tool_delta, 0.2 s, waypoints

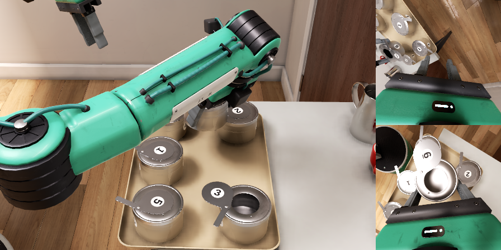R 44 537 713, -26 91 33, 77 -1 63, 86. L -195 463 858, 31 94 -12, -60 29 74, 44. Camera 663, 0 63 78, 100 0 0

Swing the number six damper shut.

R603485548496501511490 L500500501
